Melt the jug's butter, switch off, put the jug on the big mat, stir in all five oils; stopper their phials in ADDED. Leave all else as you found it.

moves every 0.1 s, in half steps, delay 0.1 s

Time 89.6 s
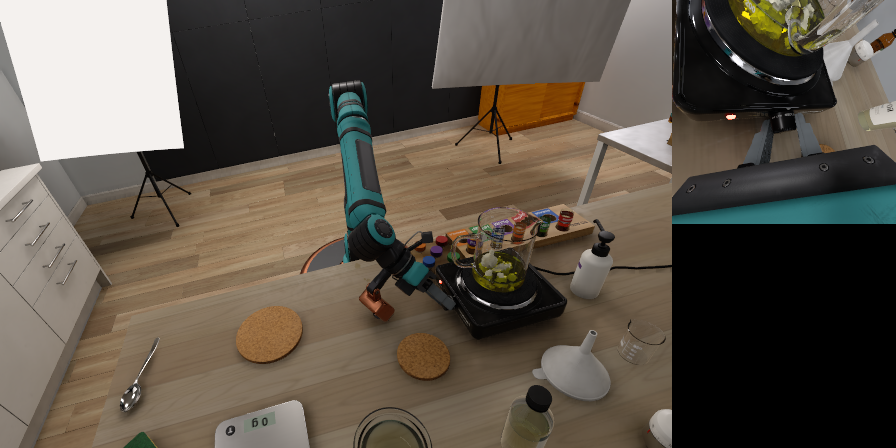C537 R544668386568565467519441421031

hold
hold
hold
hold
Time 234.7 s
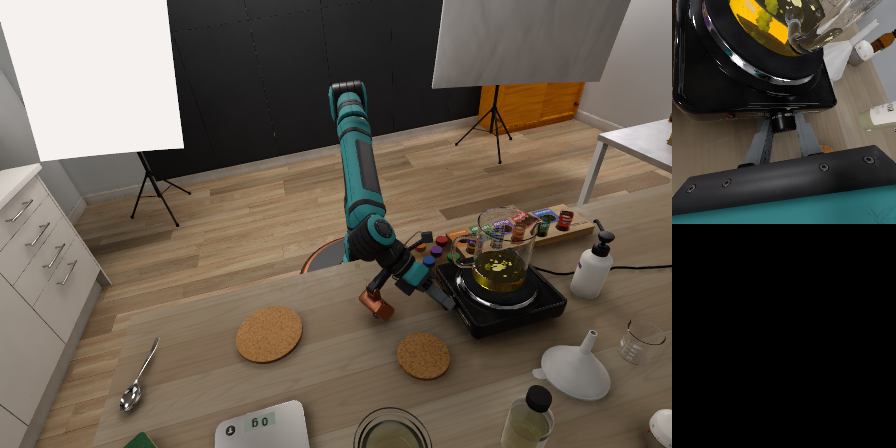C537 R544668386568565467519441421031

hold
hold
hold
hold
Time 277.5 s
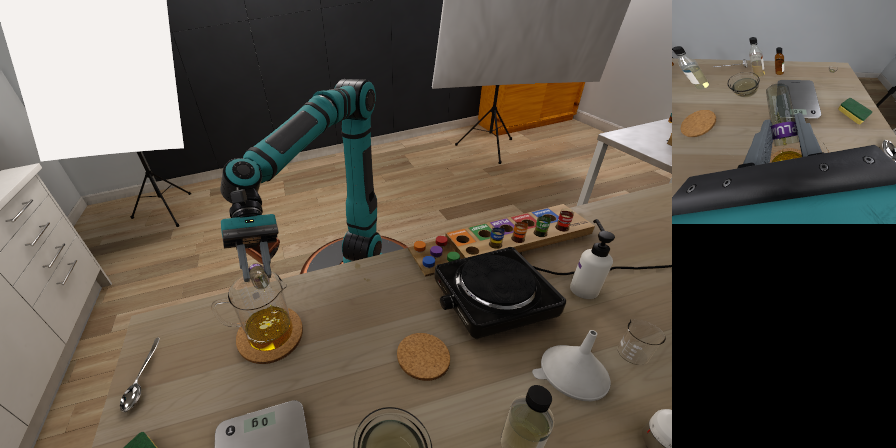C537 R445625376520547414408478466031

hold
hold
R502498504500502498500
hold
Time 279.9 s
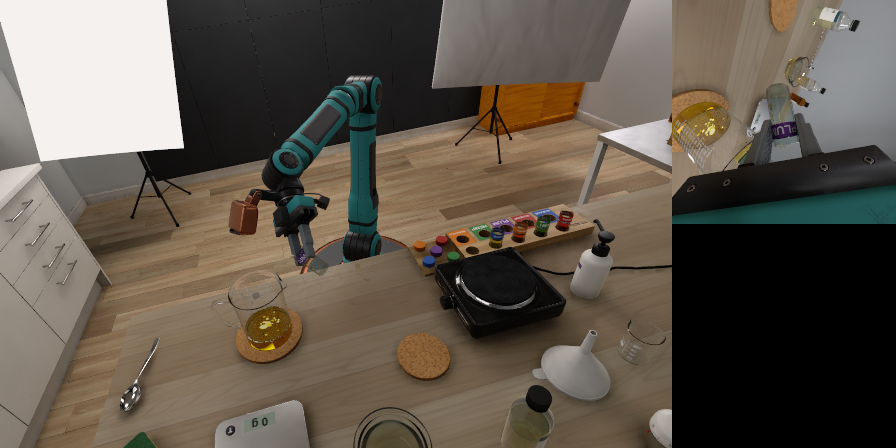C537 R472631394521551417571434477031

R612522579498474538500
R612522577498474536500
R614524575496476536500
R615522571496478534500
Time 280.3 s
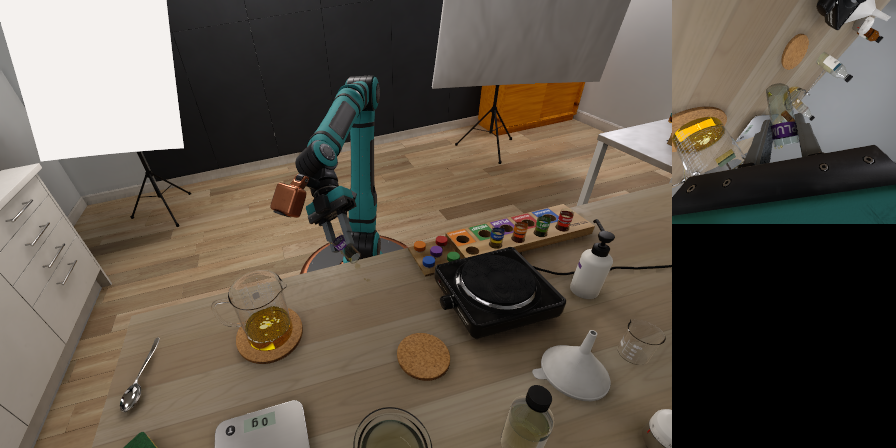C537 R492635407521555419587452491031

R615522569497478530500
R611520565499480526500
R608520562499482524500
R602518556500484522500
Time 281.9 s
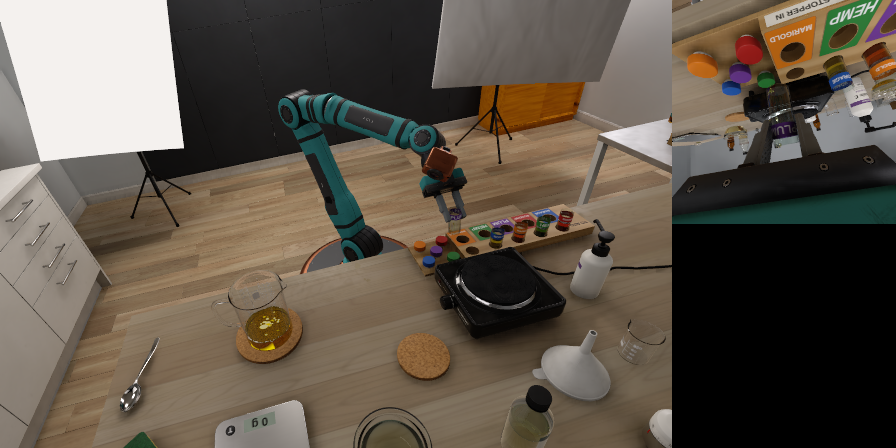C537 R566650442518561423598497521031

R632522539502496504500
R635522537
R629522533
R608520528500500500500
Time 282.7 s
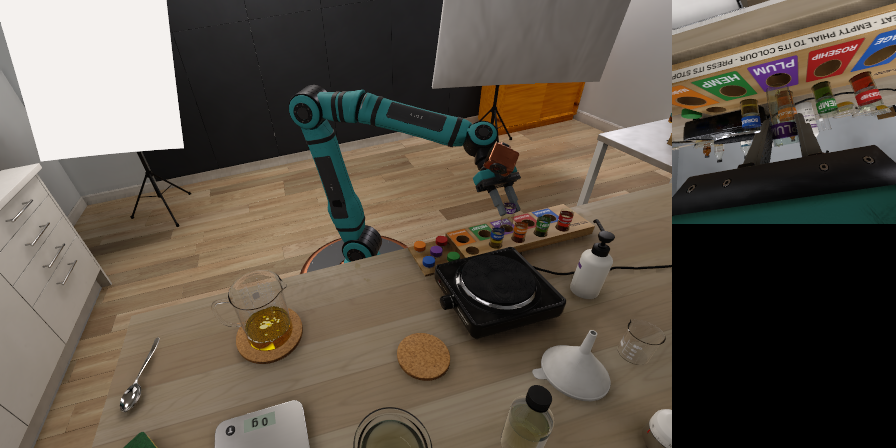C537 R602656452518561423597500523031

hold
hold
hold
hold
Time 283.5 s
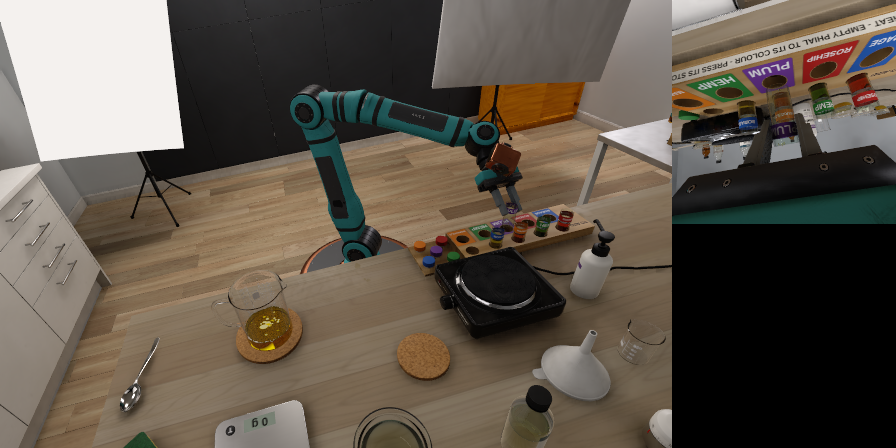C537 R603656452518561423597500523031

R498496500
hold
hold
R498498502
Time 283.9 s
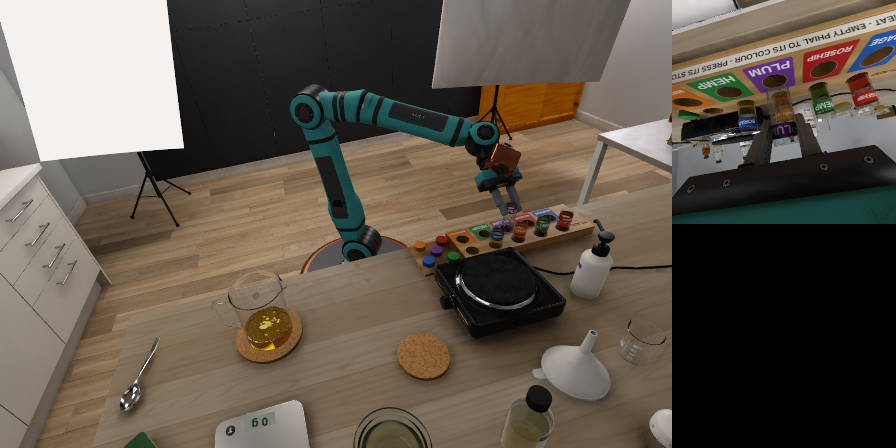C537 R603656452518561423597500523031

hold
hold
hold
hold
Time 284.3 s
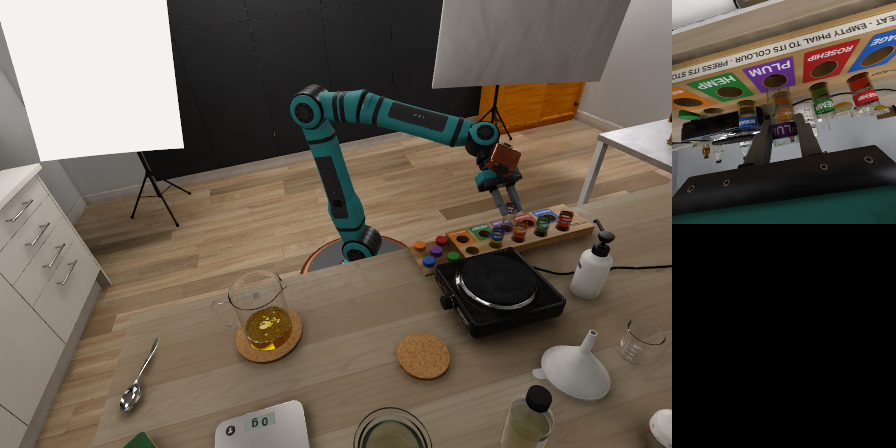C537 R602656452518561423597500523031

hold
hold
hold
hold
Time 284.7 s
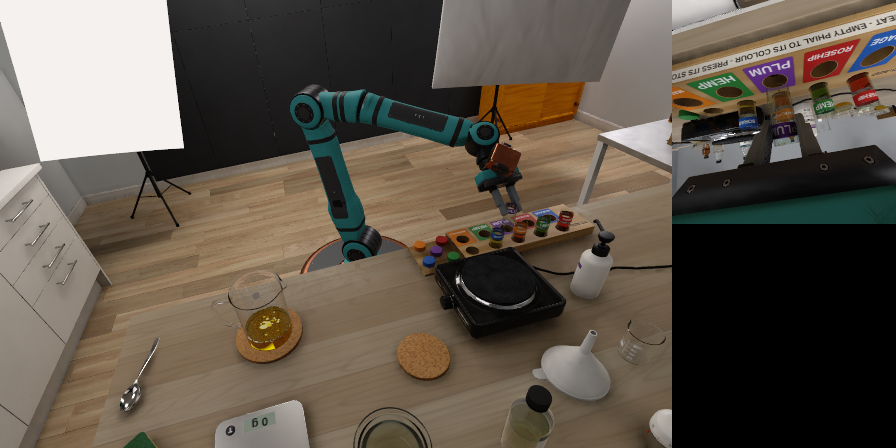C537 R602656452518561423597500523031

R498500502
R496508504
R495518506
R495524506
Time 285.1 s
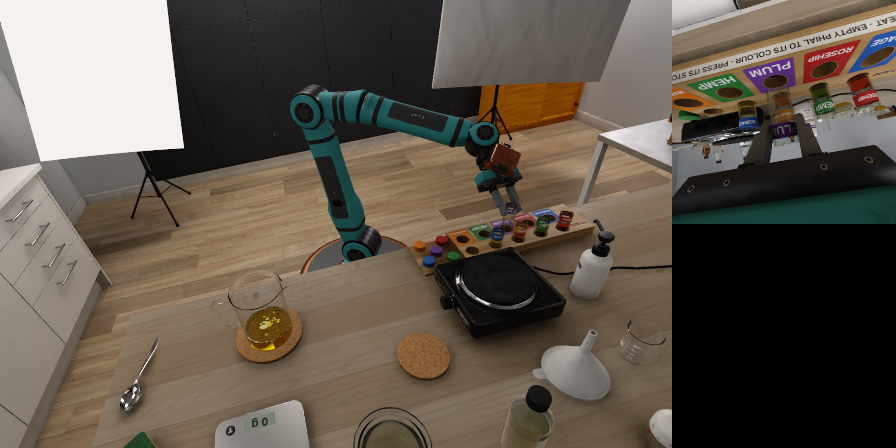C537 R602657452518561423597500523031

R498528504
R498528502
R500528502
R500516502
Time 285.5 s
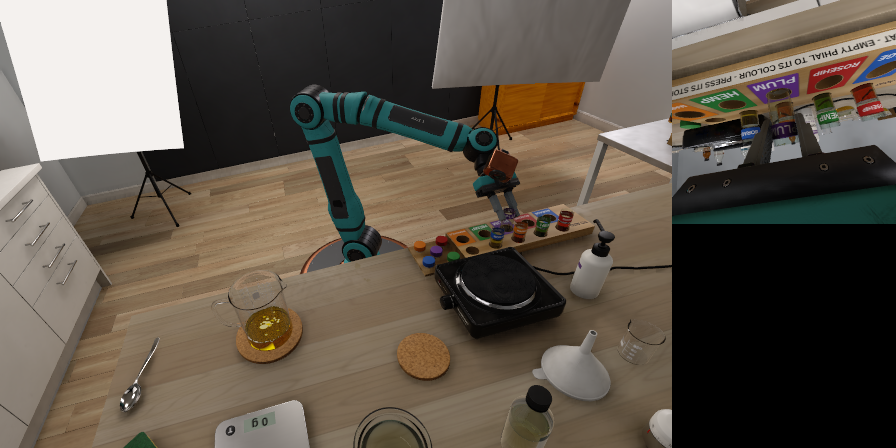C537 R602662452518561423597500523031

hold
R498500502
hold
hold
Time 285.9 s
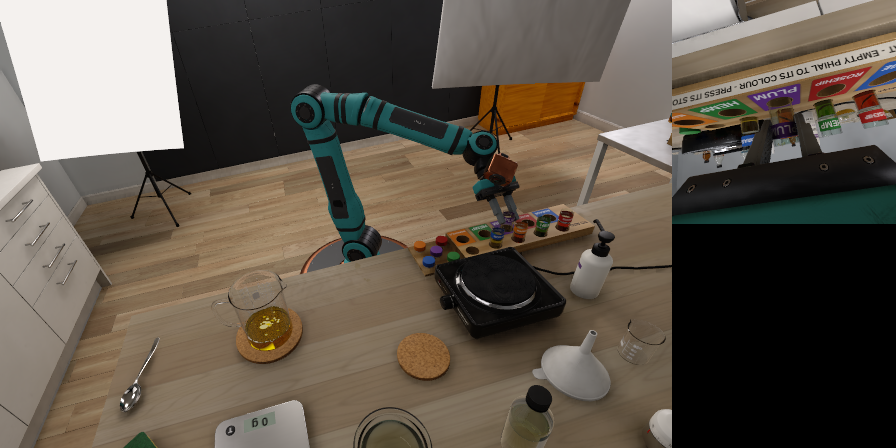C537 R602664452518561423597500523031

hold
hold
hold
R498500502500500500515
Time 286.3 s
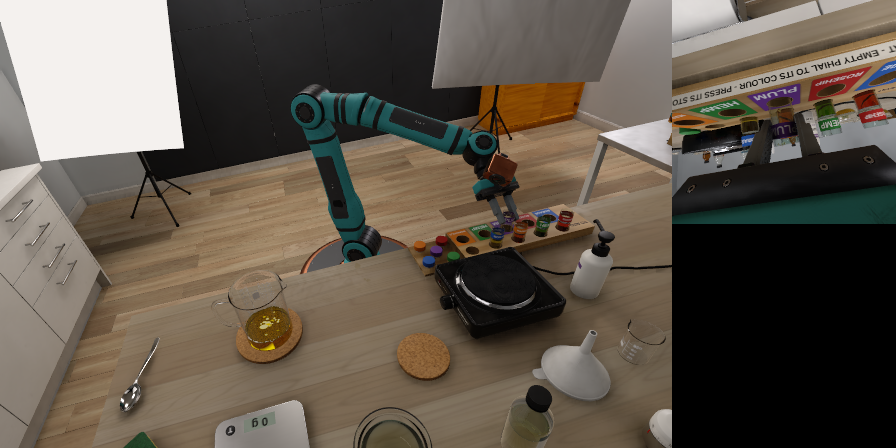C537 R602664452518561423597500523031

hold
hold
hold
R500492502
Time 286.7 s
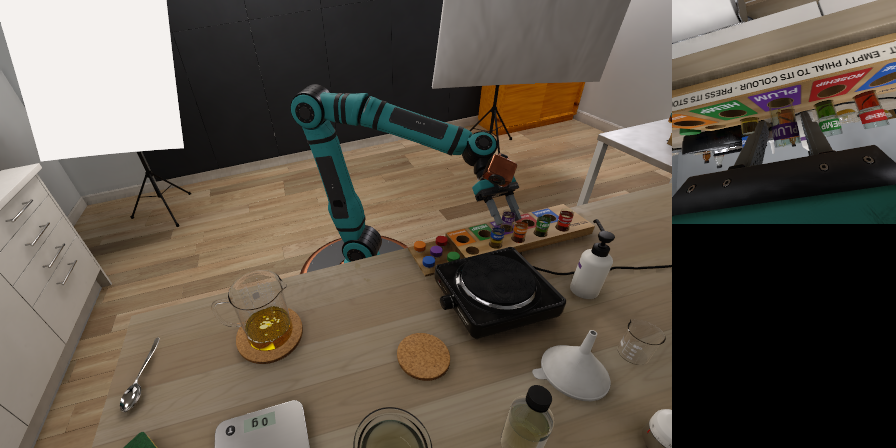C537 R602664452518561423597500523046

R500480502
R500460500
R499436494
R503434476
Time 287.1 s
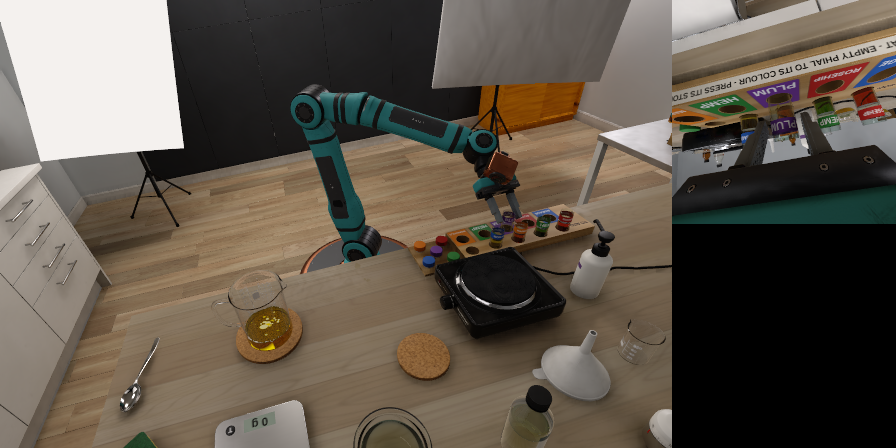C537 R602660452518561423597500523046

R510456449
R516484433
R515500439
R508500461
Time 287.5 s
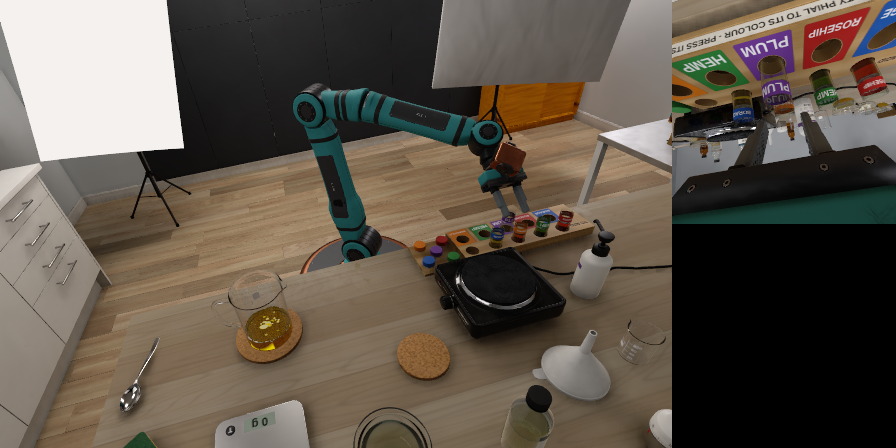C537 R604654445518562423597500523046

R504498482
hold
hold
R498496502500500500500
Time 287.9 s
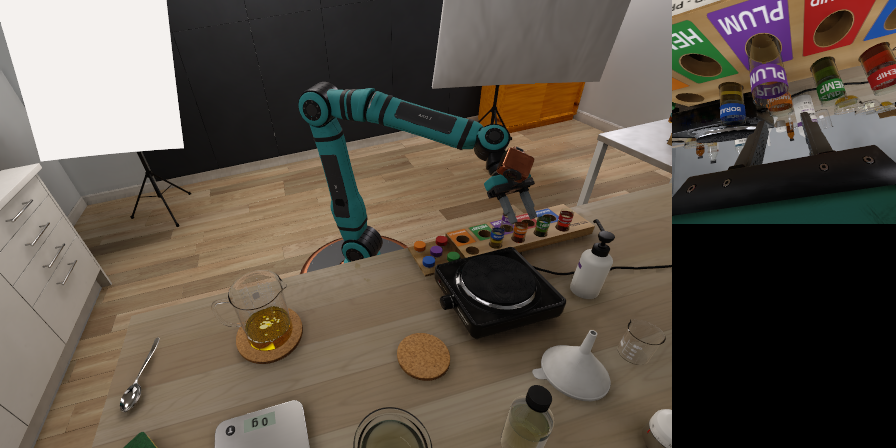C537 R605654440518561423597500523046

hold
hold
hold
hold
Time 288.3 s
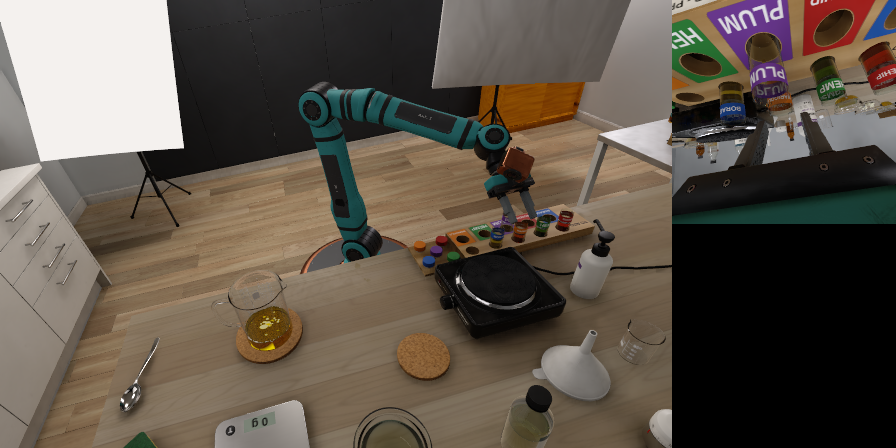C537 R605654440518562423597500523046

hold
R498508500
R498520500
R498534500
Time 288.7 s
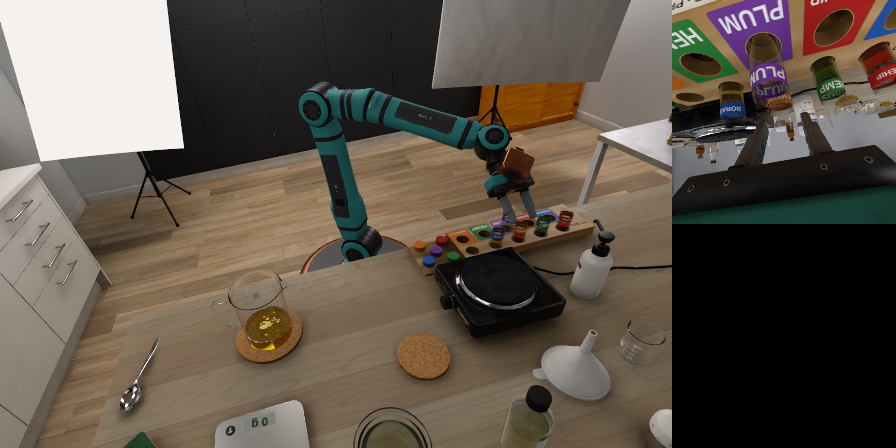C537 R605654440518562423597500523046

R500544502
R500544502
R498534502
R498518502
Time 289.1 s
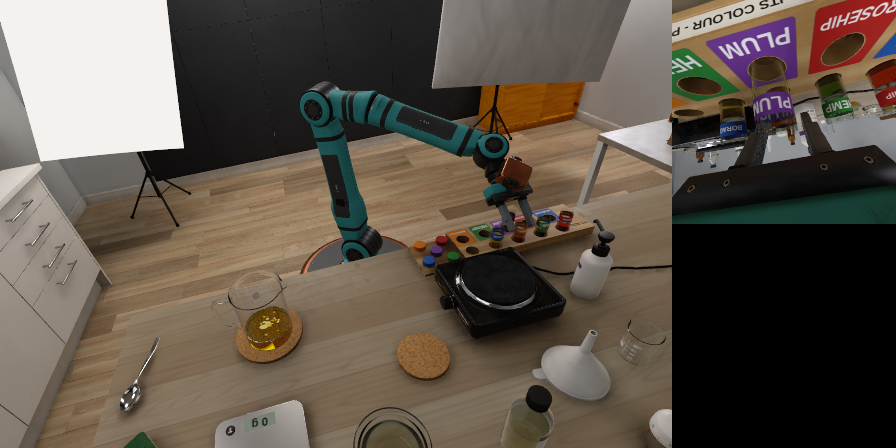C537 R605662439518561423597500523046

R498508502
hold
R498498502500500500460
R498496502500500500460
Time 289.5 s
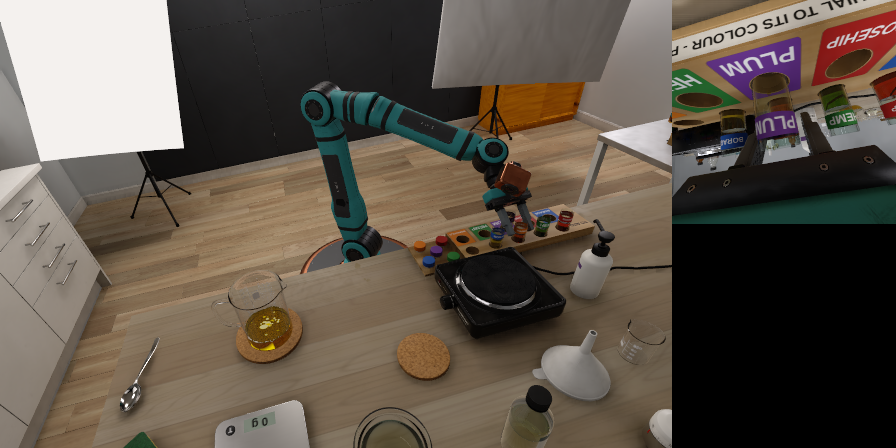C537 R605664439518562423597500523046

R498496502500500500460
R500498500500500500490
R500494500500500500490
R498476502500500500490
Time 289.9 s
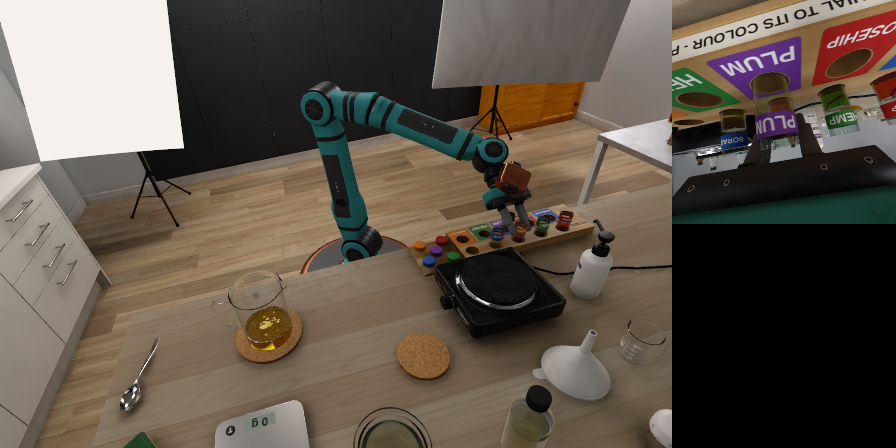C537 R605664439518562423597500523031

R496452502
R492416501
R482388496
R459376487
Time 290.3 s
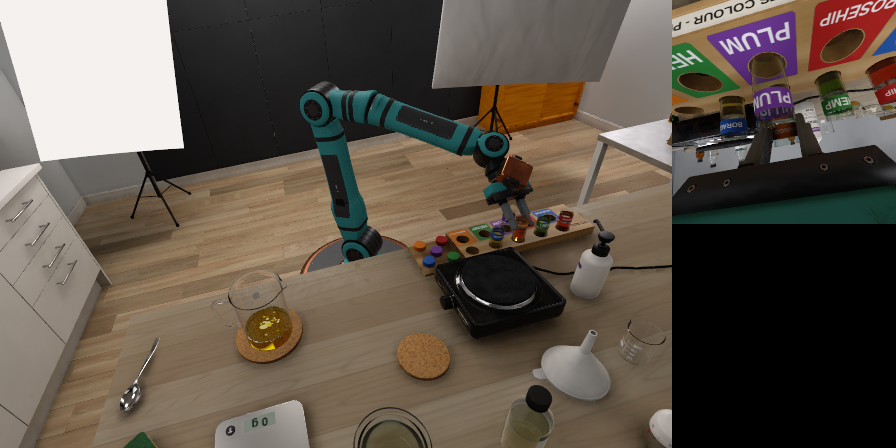C537 R605655439518562424597500523031

R436384477
R409408466
R392430460
R378452456
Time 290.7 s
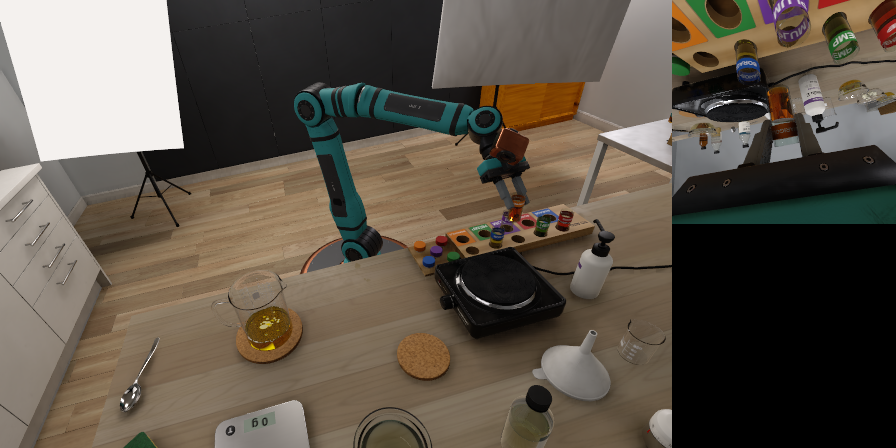C537 R593637435518562424597500523031

R374462454498502498500
R371470451498504496500
R371474451498504496500
R371476451499506494500
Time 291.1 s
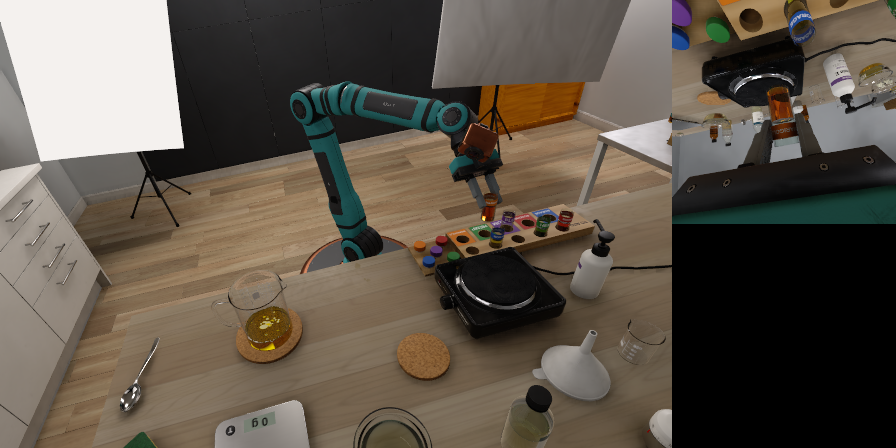C537 R571630426519562424597498522031

R371478451499508492500
R373480452499508490500
R375482452499510488500
R374484454500510486500
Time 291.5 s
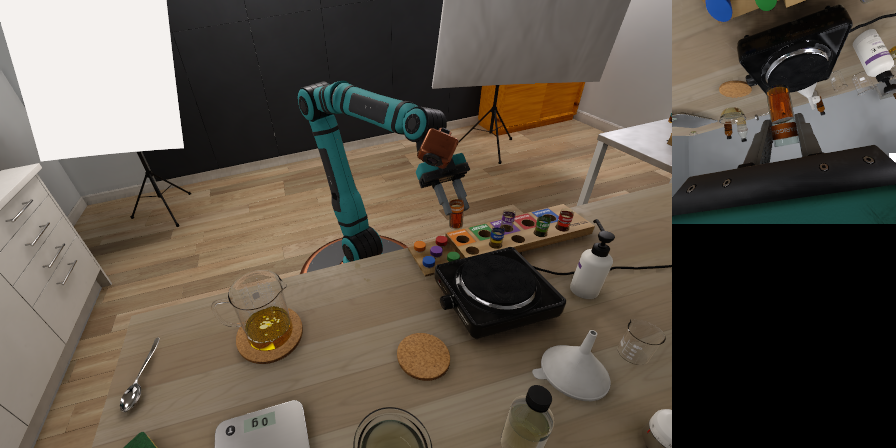C537 R549627417520561423598493519031

R374484454500512486500
R375486452500512484500
R375488450500514482500
R375492450500516478500
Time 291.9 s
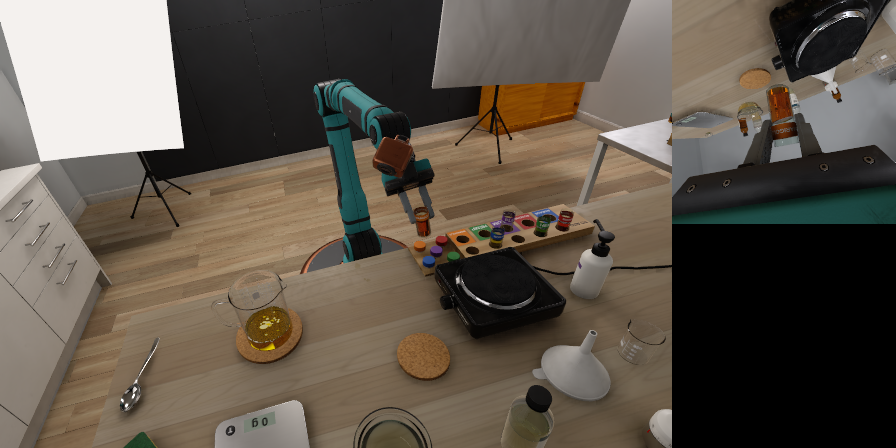C537 R528624409521559422598483513031

R371494449501518476500
R369494449501518474500
R369496449503520474500
R369498449501520472500
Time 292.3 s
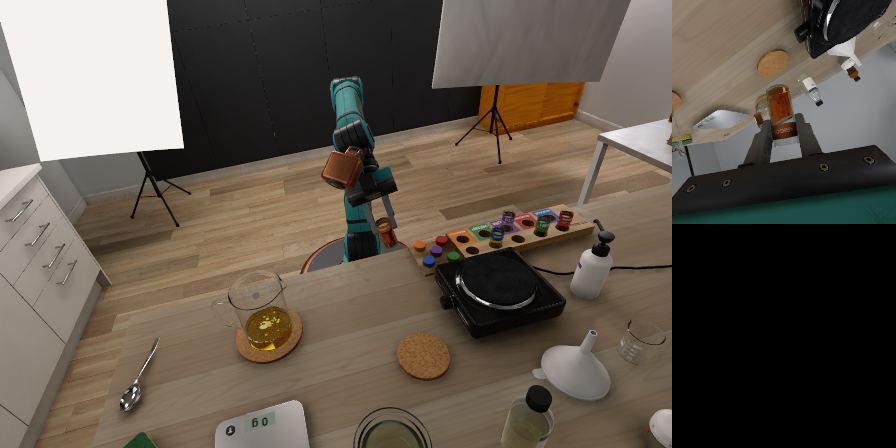C537 R505623400522556420595469504031

R369500449501522470500
R367502447502522466500
R367502447502524464500
R369504449502524464500
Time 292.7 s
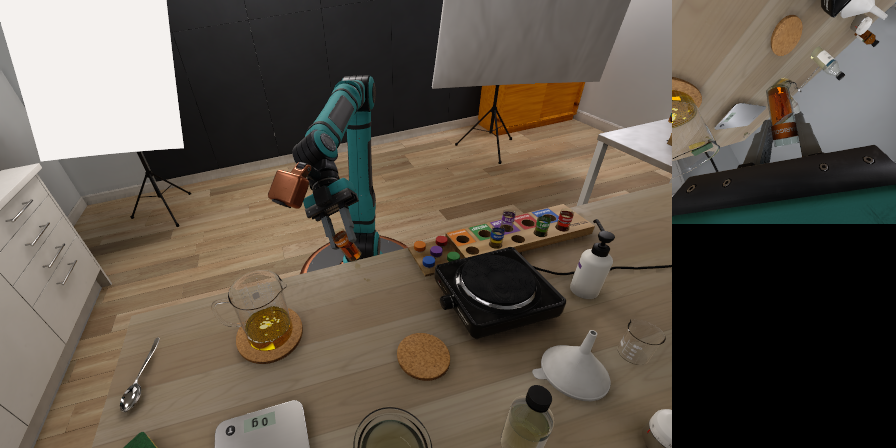C537 R483623391522553418587451492031

R369506449502526462500
R369504449502526462500
R371504449502526462500
R388504457502522468500
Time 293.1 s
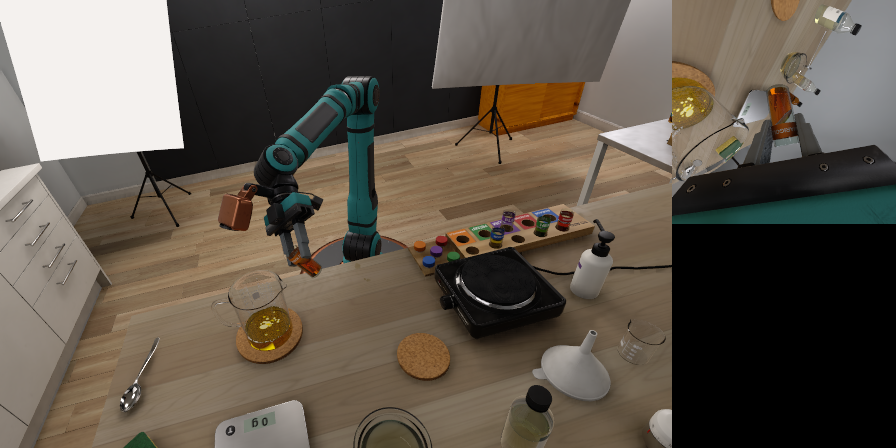C537 R460624382522550416571433479031

R413502468501518474500
R446500482507526456500
R475498493516542429500
R494498499520552408500
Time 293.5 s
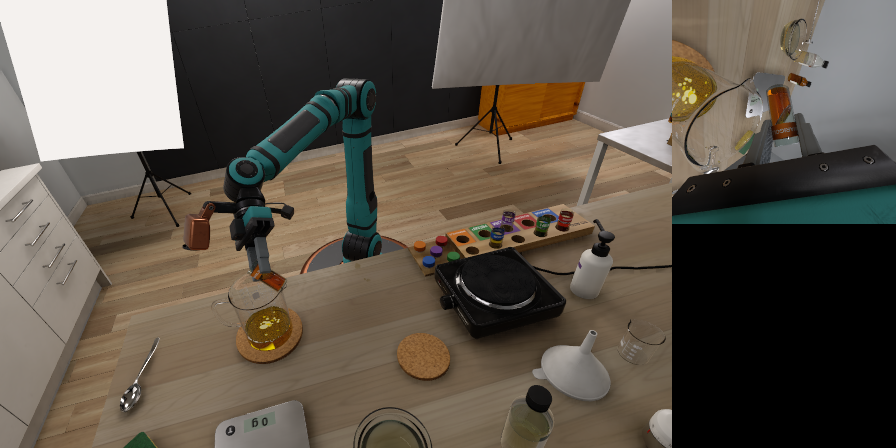C537 R445625376521547414550420468031

R502496502523554402500
R502498502522550410500
R502498502521544418500
R502498502518540426500
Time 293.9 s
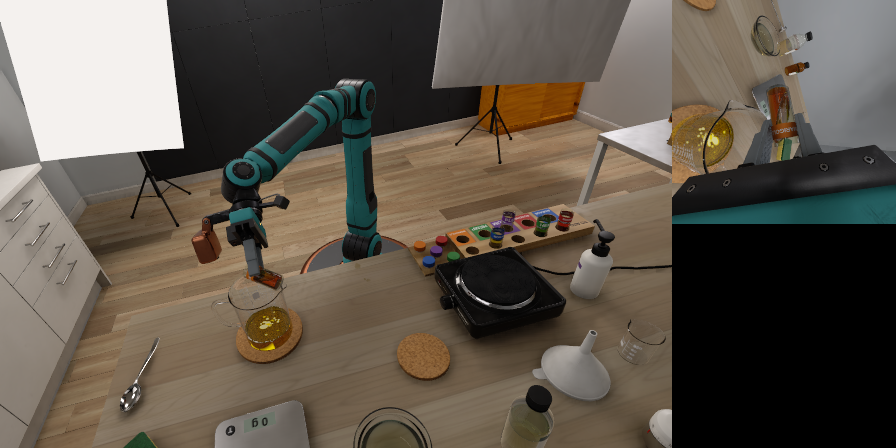C537 R445625376520547414487414450031

R502496502516538429500
R502496502516536431500
R502496502515536435500
R502496502515534437500
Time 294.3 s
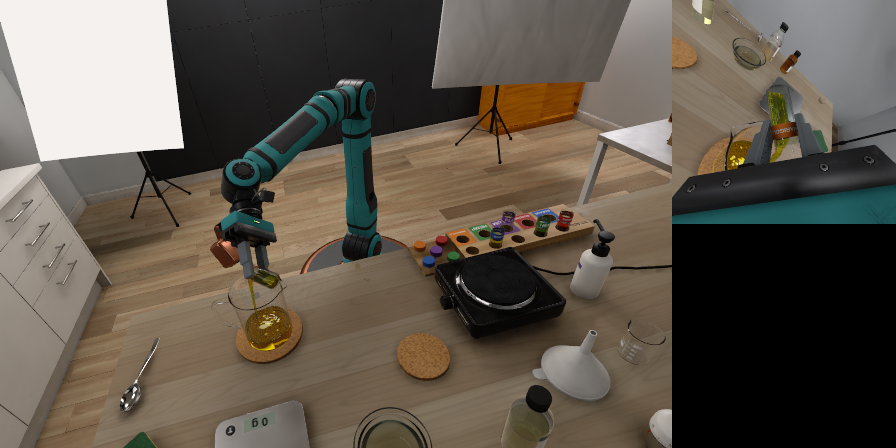C537 R445625376520547414442435451031

R502496504515534439500
R502498504512530443500
R502498504512528447500
R502498502508520461500
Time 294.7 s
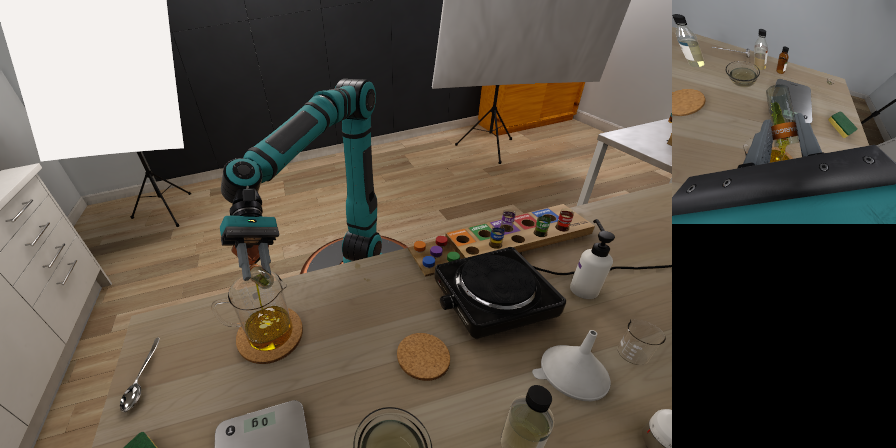C537 R445625376520547414415465461031

hold
hold
hold
R502496502500500500500
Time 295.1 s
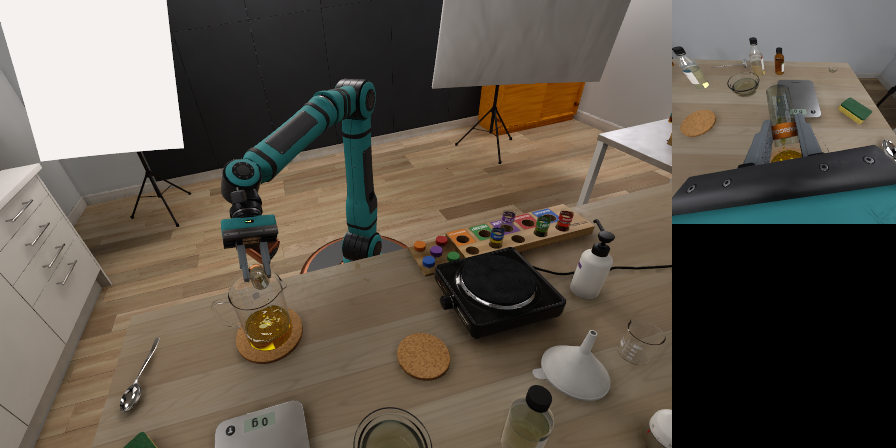C537 R445625376520547414408478466031

hold
hold
hold
hold
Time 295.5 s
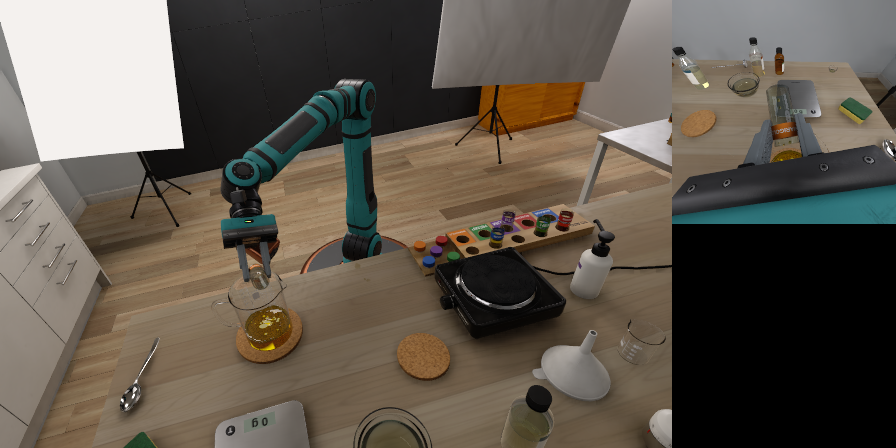C537 R445625376521547414408479466031

hold
hold
hold
hold
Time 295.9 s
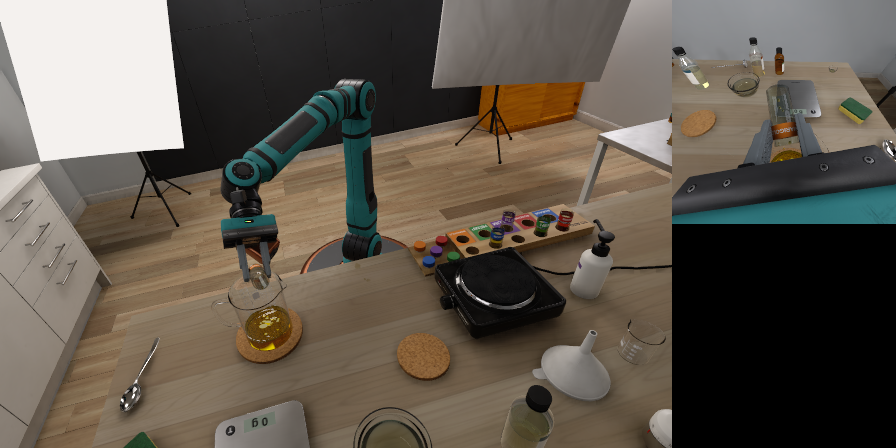C537 R445625376520547414408478466031

R502496504490480539500
R502496504481458578500
R502498504474442608500
R502498502473440614500
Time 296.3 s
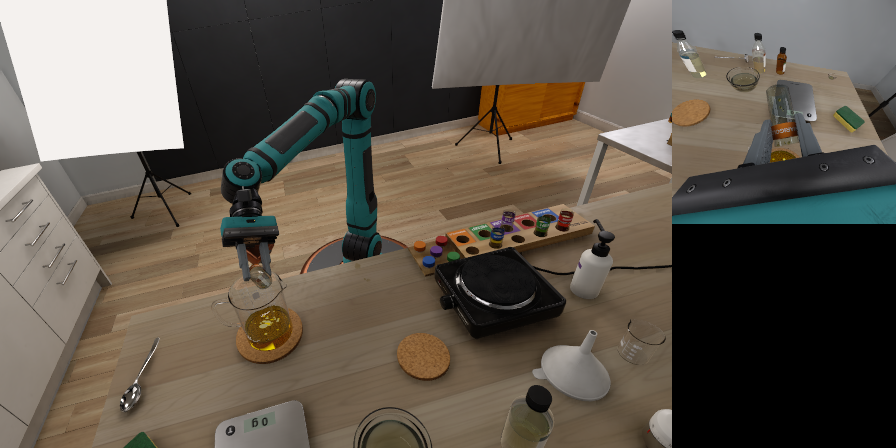C537 R445625376520547414424452456031

R502498502473438616500
R502496502473438616500
R502496502471438615500
R504498504472440610500
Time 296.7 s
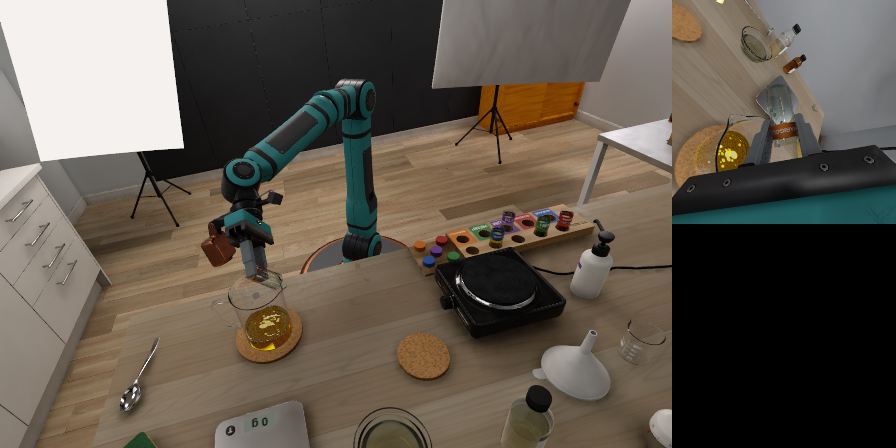C537 R445625376520548414493414450031

R517500512481454582500
R536506522488470551500
R564512537494480534500
R589518552497480530500
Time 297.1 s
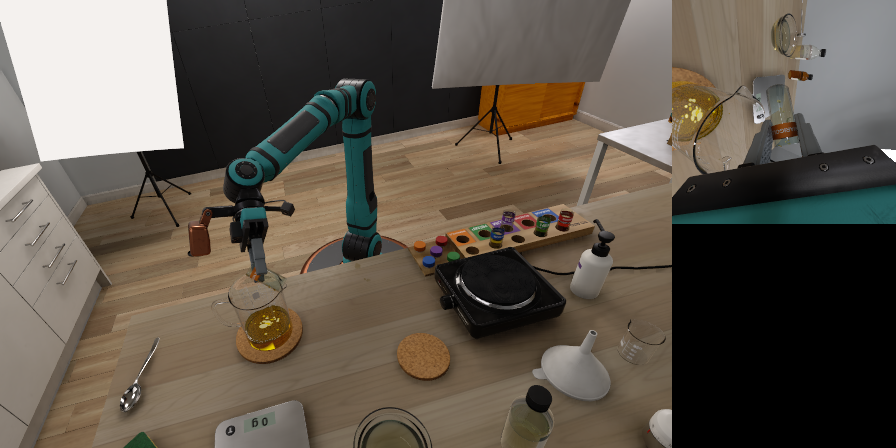C537 R447626377520547414543417464031

R604522560498478534500
R608524562498476536500
R610526563496474538500
R610526563496474538500
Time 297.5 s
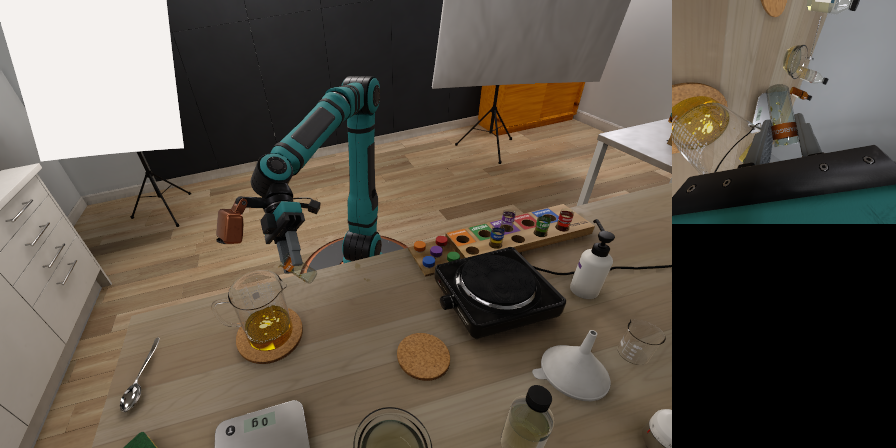C537 R466630387521550416565429474031

R610526563498474538500
R608526562498476538500
R608524562498476538500
R608524562496476536500
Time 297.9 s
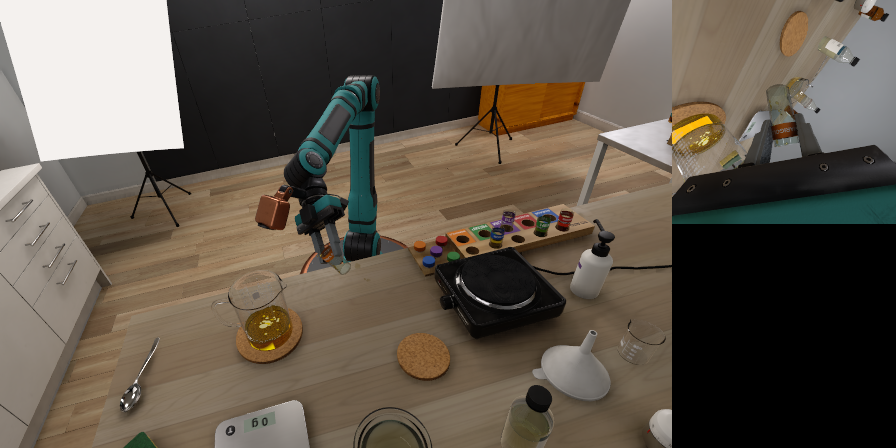C537 R485635398521554418583446486031

R608524562496474536500
R610526563498474534500
R611526565498476534500
R611526565498478532500
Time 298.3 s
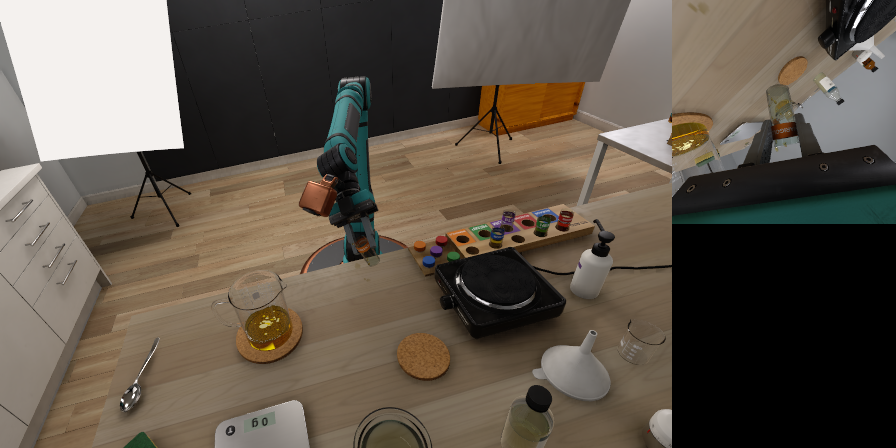C537 R504640408521557421594466500031

R609526565497480528500
R608526560497482524500
R604524558498484520500
R602524556500486518500
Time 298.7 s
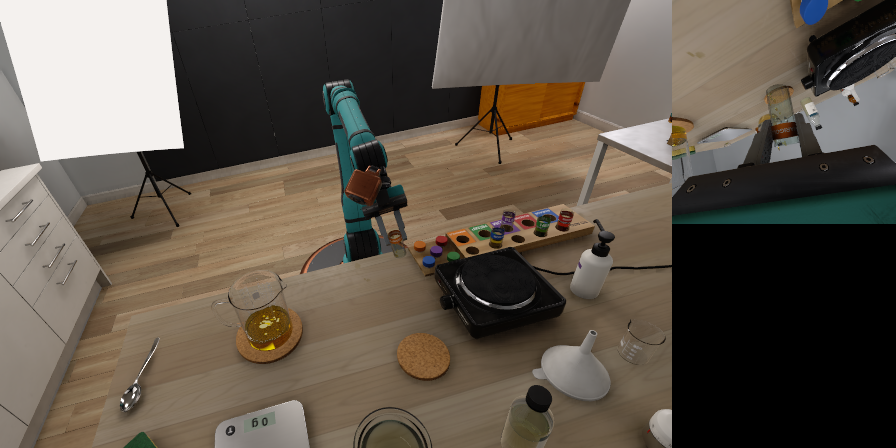C537 R521644418519559422598481510031

R598522555500488516500
R598522555500490514500
R598524555499492512500
R600524556499492510500
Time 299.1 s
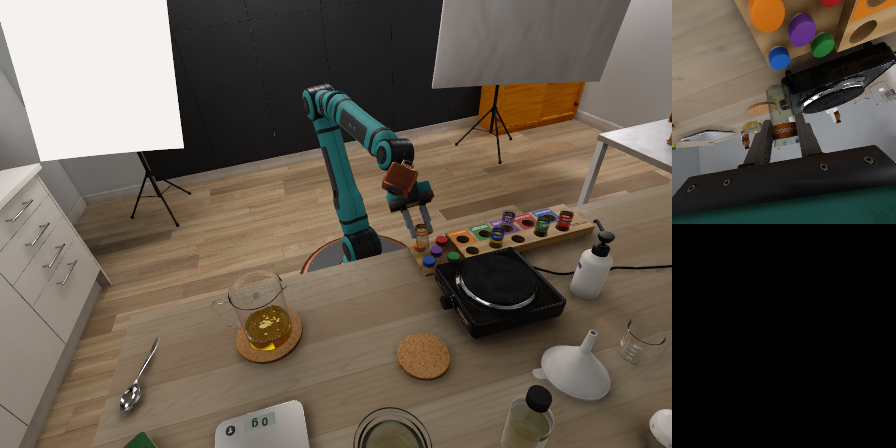C537 R541649429518561423598494518031

R602524556501494508500
R604524556501494506500
R602524556502496504500
R587522548
